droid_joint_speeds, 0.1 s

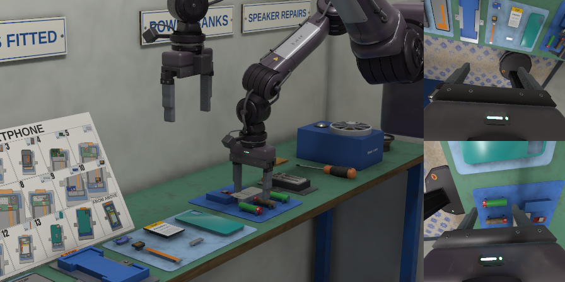R joints 101 -6 -127 79 -54 17 -87, 469 51 58, 0 0 -100, 99 -10 0, 78. L joints -11 135 12 109 -70 40 126, 425 381 327, 0 0 -100, 0 -100 0, 110. Torso joints 751. Base. Camera -376 1479 614, 54 -80 -25, -83 -56 1

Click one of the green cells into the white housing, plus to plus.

[-0.07, -0.03, -0.03, -0.06, 0.03, -0.03, -0.01, 0.29, 0.00, 0.00, 0.00, 0.00, 0.00, 0.00, 0.00, 0.00, 0.000, 0.000, 0.000, 0.00]
